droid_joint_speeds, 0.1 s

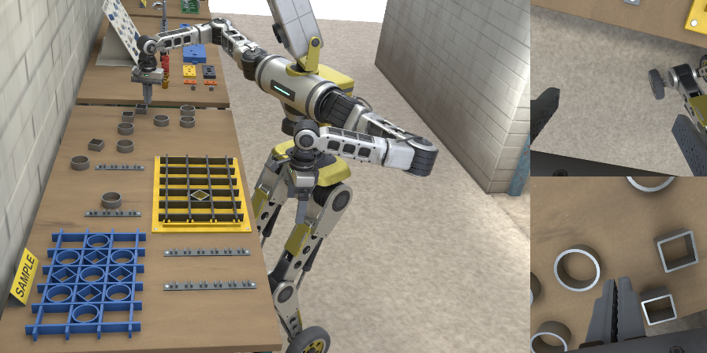R joints 72 104 -78 101 -86 84 -53, 285 -549 89, 0 1 -100, 77 -64 0, 2. L joints 116 85 -106 125 -82 97 11, 325 345 151, 0 0 -100, -49 -87 0, 110. Torso joints 404. Base. Camera 1223 1248 975, -56 -65 -51, -79 61 10

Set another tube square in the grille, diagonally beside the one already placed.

[-0.09, -0.08, 0.04, -0.78, 0.07, 0.06, -0.95, 0.94, 0.00, 0.00, 0.00, 0.00, 0.00, 0.00, 0.00, 0.00, 0.000, 0.000, 0.000, 0.00]
